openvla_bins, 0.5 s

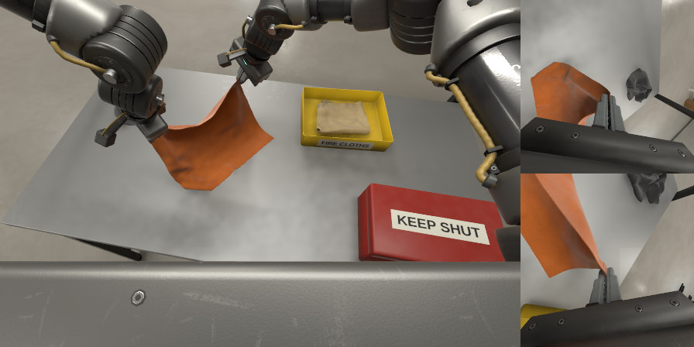R -55 -277 689, -33 10 94, -59 -80 -12, 2. L -273 -113 573, -33 11 94, -59 -80 -12, 2. Base. Head 0 61. Camera 674, 0 -48 -87

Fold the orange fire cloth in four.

115 120 136 140 123 140 1 110 117 142 140 122 140 0 128 128 128 128 128
